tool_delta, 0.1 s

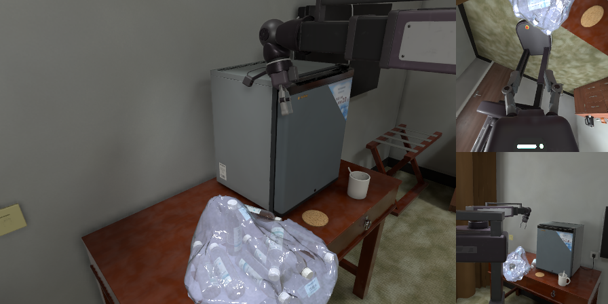R 146 235 736, 17 93 -32, 39 23 89, 40. Camera 1488, -2 43 90, 100 4 0

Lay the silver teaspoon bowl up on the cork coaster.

R466537501503502503500
